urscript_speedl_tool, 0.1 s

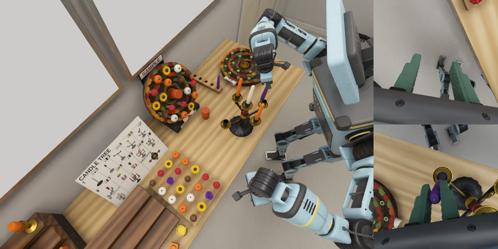R 326 798 618, 34 94 -5, -15 0 -99, 14. L 176 843 115, 0 100 0, -13 0 99, 44. Base. Camera 1113, -9 88 46, 99 11 0

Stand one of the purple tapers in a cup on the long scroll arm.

speedl(in_tool([0.027, 0.018, 0.029, -0.01, -0.01, 0.04]), a=5) # right
rq_move(255) # right
speedl(in_tool([0.000, 0.000, 0.000, 0.00, 0.00, 0.00]), a=5) # left
rq_move(152) # left
set_base([0.000, 0.000, 0.00])
